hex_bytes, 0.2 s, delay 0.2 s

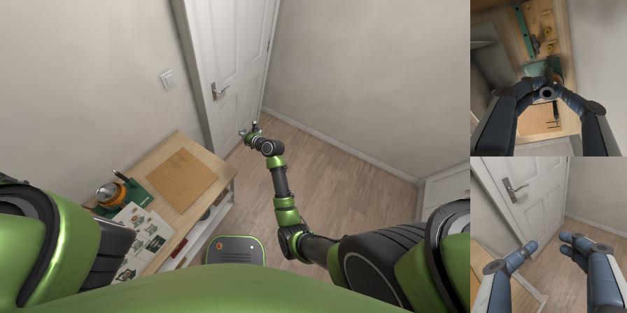R 80 630 556, 0 49 87, 100 -1 1, 33, tips 0 -26 145, 12 24 147, -12 25 146. L -755 585 181, -2 100 0, -56 -2 83, 11, tips 0 15 145, 12 -13 146, -12 -13 147. Base. Head 2 58. Camera 929, 0 85 53, 100 0 0

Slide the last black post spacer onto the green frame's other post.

800800800800800800BD28008008008008008008008008007E07FD877800800800FFF80082D8168007E780B8007DA80C800800800800800
